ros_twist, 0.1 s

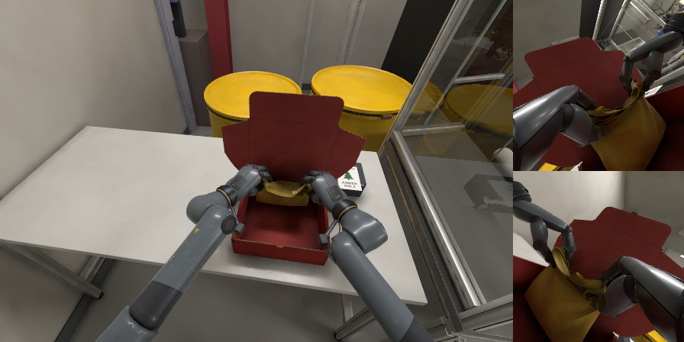R 593 -87 139, 63 37 -68, 59 34 73, 2, tips 16 38 123, 24 56 124, 6 58 124, -13 52 121. L 596 39 138, 59 -43 -68, -56 39 -73, 3, tips 16 -37 123, 24 -57 125, 6 -57 125, -13 -51 121. Base. Head 7 46. Camera 131 10 669, 69 8 -72, 12 -99 0

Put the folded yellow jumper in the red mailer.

right_twist: {linear: {x: -0.004, y: 0.001, z: -0.024}, angular: {x: -0.05, y: 0.09, z: 0.00}}
right_gripper: {position: 0.000}
right_thumb: {thumb_x: 0.000, thumb_y: 0.000, thumb_z: 0.000}
right_index: {index_x: 0.000, index_y: 0.000, index_z: 0.000}
right_middle: {middle_x: 0.000, middle_y: 0.000, middle_z: 0.000}
right_ring: {ring_x: 0.000, ring_y: 0.000, ring_z: 0.000}
left_twist: {linear: {x: -0.003, y: -0.001, z: -0.025}, angular: {x: 0.02, y: 0.08, z: -0.01}}
left_gripper: {position: 0.000}
left_thumb: {thumb_x: 0.000, thumb_y: 0.000, thumb_z: 0.000}
left_index: {index_x: 0.000, index_y: 0.000, index_z: 0.000}
left_middle: {middle_x: 0.000, middle_y: 0.000, middle_z: 0.000}
left_ring: {ring_x: 0.000, ring_y: 0.000, ring_z: 0.000}
cmd_vel: {linear: {x: 0.000, y: 0.000}, angular: {z: 0.00}}
head: {pan: 0.00, tilt: 0.00}
